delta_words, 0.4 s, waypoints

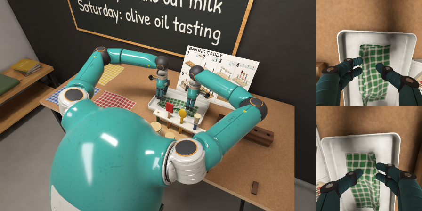R 187 741 731, 4 100 8, -46 9 -88, 26, tips 0 -22 146, 12 21 147, -12 21 146. L 28 743 815, 5 100 8, 47 -10 88, 26, tips 0 22 145, 12 -21 146, -12 -21 146. Base. Camera 828, 0 71 70, 100 0 0

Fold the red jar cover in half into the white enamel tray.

R right 0 tipaway 1 tipright 1 close 1t500500499i500499499m500501500 L right 0 tipaway 0 close 1t500500500i500500500m500500500 B499504500
